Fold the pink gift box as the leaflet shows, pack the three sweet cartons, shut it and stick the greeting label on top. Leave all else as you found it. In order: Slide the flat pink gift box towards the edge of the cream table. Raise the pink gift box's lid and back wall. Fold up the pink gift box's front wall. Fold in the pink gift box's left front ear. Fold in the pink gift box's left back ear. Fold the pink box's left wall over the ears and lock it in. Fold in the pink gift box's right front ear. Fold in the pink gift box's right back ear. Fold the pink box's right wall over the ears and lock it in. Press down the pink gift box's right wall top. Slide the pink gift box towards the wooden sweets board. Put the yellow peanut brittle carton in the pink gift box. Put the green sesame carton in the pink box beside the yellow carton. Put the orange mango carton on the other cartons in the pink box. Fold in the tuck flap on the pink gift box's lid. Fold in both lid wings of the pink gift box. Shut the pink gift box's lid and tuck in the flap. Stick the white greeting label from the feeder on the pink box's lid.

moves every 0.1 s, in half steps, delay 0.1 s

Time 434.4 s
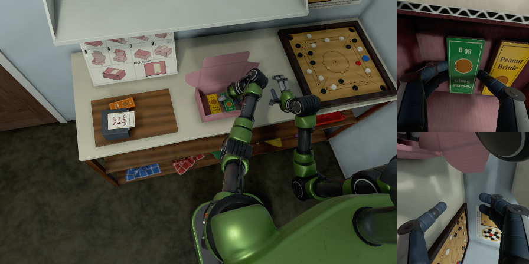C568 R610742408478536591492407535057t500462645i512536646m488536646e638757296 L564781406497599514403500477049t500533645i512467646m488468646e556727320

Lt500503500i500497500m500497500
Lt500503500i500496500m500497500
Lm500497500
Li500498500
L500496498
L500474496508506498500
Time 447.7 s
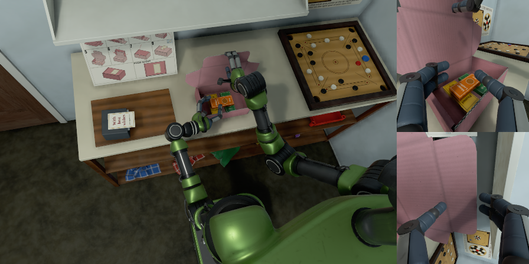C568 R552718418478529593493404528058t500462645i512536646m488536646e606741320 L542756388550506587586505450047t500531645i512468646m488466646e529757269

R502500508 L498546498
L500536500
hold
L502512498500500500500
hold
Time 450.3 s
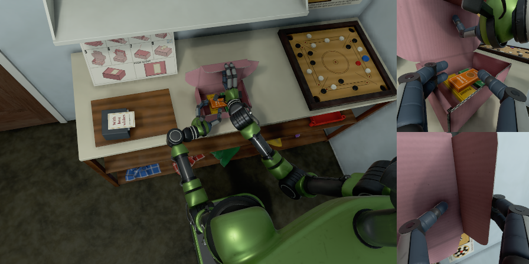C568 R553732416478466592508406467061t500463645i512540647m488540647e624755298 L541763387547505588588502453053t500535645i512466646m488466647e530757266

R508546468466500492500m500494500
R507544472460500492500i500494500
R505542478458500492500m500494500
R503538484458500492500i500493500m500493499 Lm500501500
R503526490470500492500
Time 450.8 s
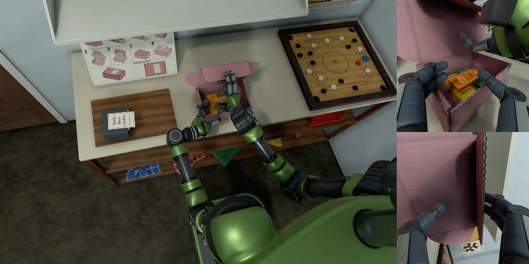C568 R554741410477492597502400492060t500462645i512539647m488539647e625755297 L541763387547505588588502453053t500535645i512466646m488466647e530757266

R502512492i500493499m500493499
R503494482
R506478468 L502506498
R508472458498500500500 L502496498
R511476450 L498480498
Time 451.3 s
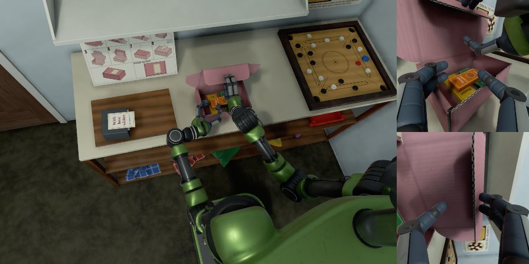C568 R555740406477500597500400499056t500462645i512535646m488535646e625755296 L541762387547505588588502453052t500535645i512466646m488466647e530758266

R518486431498500502500 L476458499498492496500
R524492417498498506500m500498500 L446438501502482496500
R539498442491496524500i500499500 L415426514504466498500m500499500
R549500481482492543500m500499500 L398424533506454498500
R557504517475490557500i500502500m500502500 L397430557508450498500
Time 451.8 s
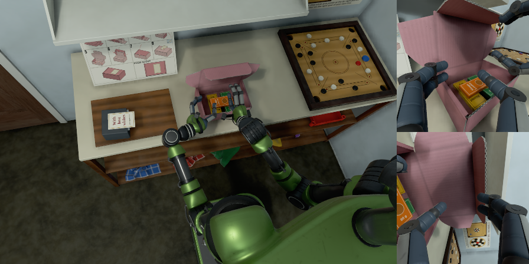C568 R561739395474503597511401505054t500462645i512533646m488533646e633758288 L528751389533503594594500467053t500535645i512466646m488466647e529758265

R558504531473488561500i500503500m500503500 L406442573508454498500
R560504531475488563500i500503500m500503500 L437460587506468498500
R561504529475488563500t500502500i500501500m500501500 L469478589
R559504525475488563500 L493492566
R559504527475488563500
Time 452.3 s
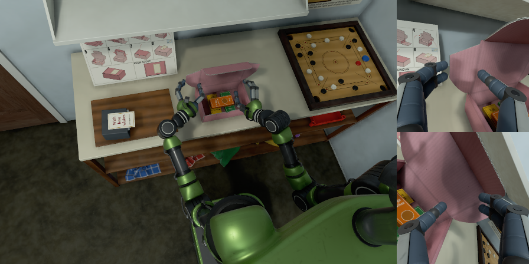C568 R573740401464509593551418528056t500463645i512536646m488536646e639758286 L515743406512500599599500488053t500535645i512466646m488466647e525755275

R557504527475488563500
R557504529475488565500
R557504529475490565500 L502498498
R559506529475490565500
R559506529477490565500
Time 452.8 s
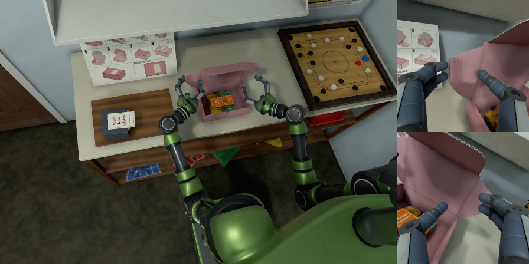C568 R583742407453508588576452545055t500464645i512536646m488536646e640758287 L515743408512500599599500488053t500535645i512466646m488466647e525755276

R559506529477488563500
R548504539479490559500
R533504554481492551500
R506502570488494535500t500504500i500497500m500497500
R484502577t500501500i500498500m500498500
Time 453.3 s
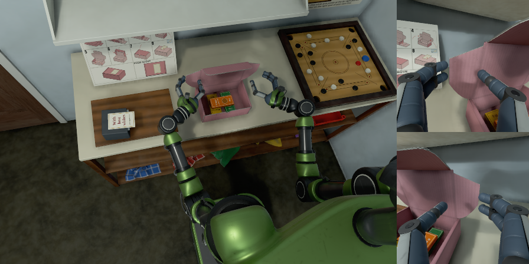C568 R593743416445502583583495555055t500464645i512536646m488536646e641757293 L515743408512500599599500488053t500535645i512466646m488466647e525755276

R479498557t500505500i500497500m500497500
R484498529t500499500i500500501m500500501
Rt500499500m500501500
Ri500501500m500501500
hold
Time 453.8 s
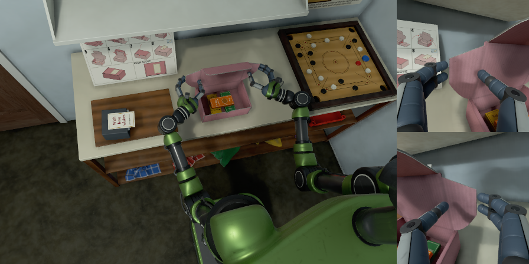C568 R590743426444500583583500556052t500465645i512534647m488534647e641755304 L515743408512500599599500488053t500535645i512466646m488466647e525755276

hold
hold
R493498516 L501498516
R485496527 L504496532
R469496526 L518496537500498500500
R457498512500504500500 L535498528500496500500
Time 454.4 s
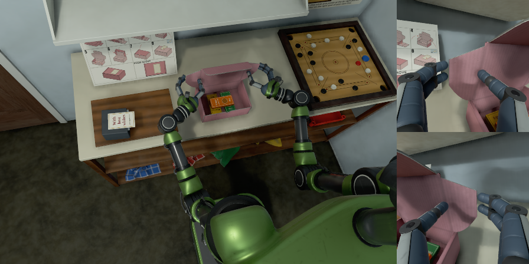C568 R588743427444500583583500556052t500465645i512534646m488534647e640755306 L515743410512500599599500488053t500535645i512466646m488466647e524755278

R462498494500516500500 L536500510500486500500
R477496485500528500500 L526496497500472500500
R489498481500538500500 L517496489500462500500i500501500
R493498482500542500500i500498500 L515496487500458500500m500501500
R493498482500542498500t500501500i500499500 L515498487498458500500i500503500m500502500
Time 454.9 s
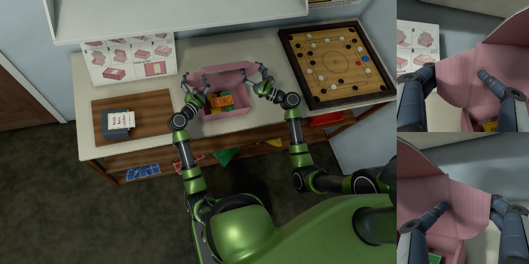C568 R583743428455501589589500545054t500465645i512536646m488536647e638756302 L520743413499500600600500501055t500535645i512464647m488464647e528756275

R491498482498542498500t500504500i500496500m500496500 L515498487496458500500t500497500i500502500
R489500481494542498500t500508499i500494499m500493499 L517500489494458498500t500494499i500505499m500505499
R489500481490542499500t500509498i500492499m500492499 L519500489490458497500t500492499i500507499m500507499
R485498481486542499500t500506499 L519498489488460495500t500494499i500506499m500506499
R483496481486538499500t500499501i500500501m500500501 L521498489486462493500
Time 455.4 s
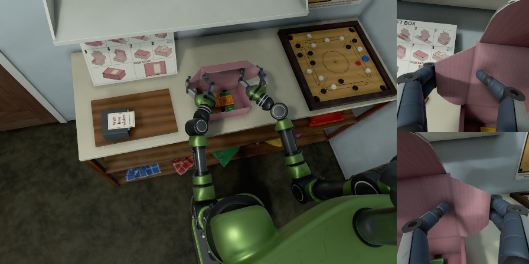C568 R582743425487505599599499513044t500473644i512533646m488533646e637757293 L523743411466505594594500534047t500529644i512466646m488466646e533757268

R487494479486526501500t500494502i500498501m500498501 L519496487488474493500t500495498i500507499m500507499
R491494480488512501500t500499501i500500501m500499500 L517496485488488493500t500501501i500500501m500500501
R497494478488504501500t500505499i500495499m500495499 L511494481490498495500t500497500i500503500m500504500
R501494476490500501500t500513497i500491498m500490498 L509494478490500495500t500492499i500507499m500507499
R503494478492498500500t500519494i500485497m500485497 L507494478492502496500t500483495i500514497m500515497
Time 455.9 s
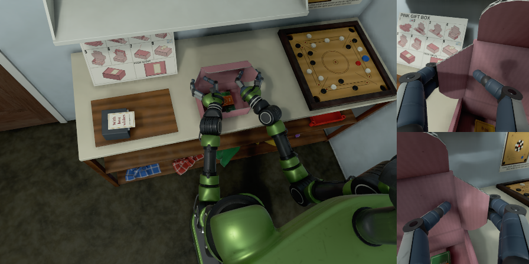C568 R580743421501515599600500499042t500473645i512532646m488533647e636758291 L526743408455514588589500546041t500526644i512468646m488468646e535757267

R503496480t500517494i500486497m500485497 L507494480t500483494i500514497m500515496
R499496484498496500500t500513495i500488497m500487497 L507496484498502500500t500488495i500511498m500512497
R497498486t500503499i500495499m500493498 L509498488500502500500t500498499i500504499m500506498
R493498486500496500500t500506499i500490498m500488497 L511498491500504500500t500493499i500510498m500512498
R493498488t500503501i500494499m500492498 L512498493t500497501i500507499m500509499
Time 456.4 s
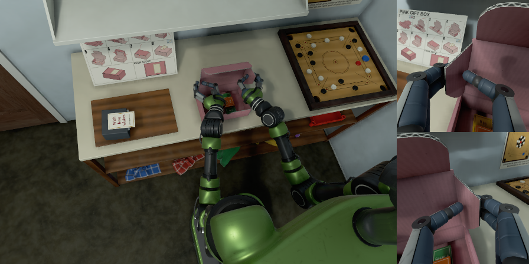C568 R580742418499517598600500501010t500492639i512518644m488520644e637758290 L527742405456517588589500545011t500508638i512481644m488480644e535758265

R491498487t500508498i500490498m500488497 L512498493500504500500t500493498i500510498m500511497
R493498490500498500500t500505499m500492498 L512498495t500497499i500505499m500507498
R490498491500496500500t500505498m500493498 L510498495t500497499i500505499m500506498
R492498494t500505498i500494498m500493498 L510498497500502500500t500496498i500505498m500506498
R490498493500496500500t500506497i500493497m500492497 L510498497500504500500t500490496i500511496m500512496
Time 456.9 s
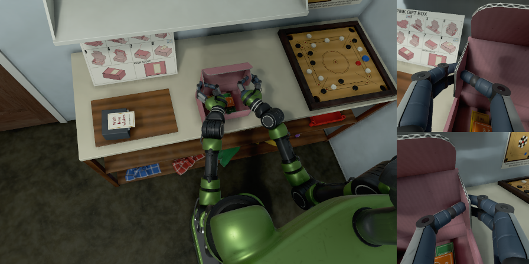C568 R578742416496518598600500504000t500497639i512512643m488513643e637758288 L529742404458518589590500543000t500504638i512488643m488487643e535758264

R492498494t500510495i500488496m500487496 L510498499
R492498496500496500500 L510498499500504500500
R492498496t500511495 L510498501t500490496i500512496m500512496
Ri500487496m500487495 Li500513496m500513496
R496500494t500512494i500487495 L504500496t500489494
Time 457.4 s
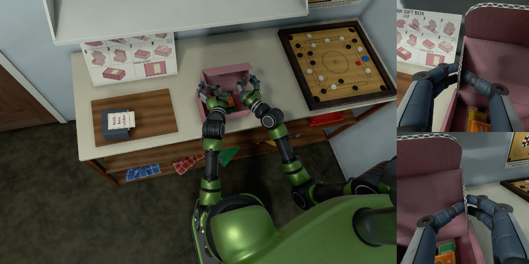C568 R577742415494518598600500506000t500497640i512512644m488512644e637758289 L531742404460518590591500541000t500503640i512488644m488488644e535758264

R501506482504500500500t500513494i500486495m500486495 L505506484504502500500t500488494i500514495m500514495
R506516468t500513493 L508516468506500502500t500487493i500515494m500514494
R510528454506500502500i500485494m500485494 L508528454506500502500m500515494
R513540451508500502500t500514492 L511540448506500502500t500486493
R512550453508500502500 L509550450506500500500
